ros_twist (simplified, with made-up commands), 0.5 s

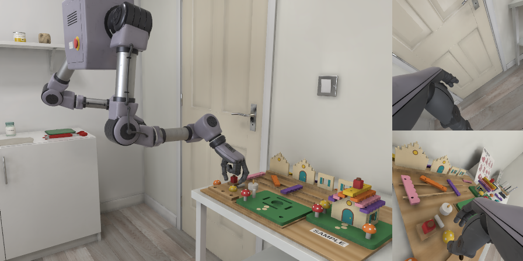R 359 -373 855, 0 0 -100, 50 -87 0, 41, tips 15 19 125, 23 75 126, 5 75 126, -11 40 66, -27 38 59. L 329 387 892, 0 1 -100, -100 0 0, 96, tips 15 12 123, 26 -105 124, 5 -106 125, -16 -106 122, -40 -102 103. Base. Camera -386 -1149 1237, 58 79 -18, 81 -59 1

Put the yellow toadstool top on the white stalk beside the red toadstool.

right_twist: {linear: {x: 0.000, y: 0.001, z: -0.058}, angular: {x: 0.00, y: 0.00, z: 0.00}}
right_gripper: {position: 0.041}
right_thumb: {thumb_x: 0.000, thumb_y: 0.000, thumb_z: 0.000}
right_index: {index_x: 0.000, index_y: 0.000, index_z: 0.000}
right_middle: {middle_x: 0.000, middle_y: 0.000, middle_z: 0.000}
right_ring: {ring_x: 0.000, ring_y: 0.000, ring_z: 0.000}
right_little: {little_x: 0.000, little_y: 0.000, little_z: 0.000}
left_twist: {linear: {x: 0.000, y: 0.000, z: 0.000}, angular: {x: 0.00, y: 0.00, z: 0.00}}
left_gripper: {position: 0.096}
left_thumb: {thumb_x: 0.000, thumb_y: 0.000, thumb_z: 0.000}
left_index: {index_x: 0.000, index_y: 0.000, index_z: 0.000}
left_middle: {middle_x: 0.000, middle_y: 0.000, middle_z: 0.000}
left_ring: {ring_x: 0.000, ring_y: 0.000, ring_z: 0.000}
left_little: {little_x: 0.000, little_y: 0.000, little_z: 0.000}
cmd_vel: {linear: {x: 0.000, y: 0.000}, angular: {z: 0.000}}
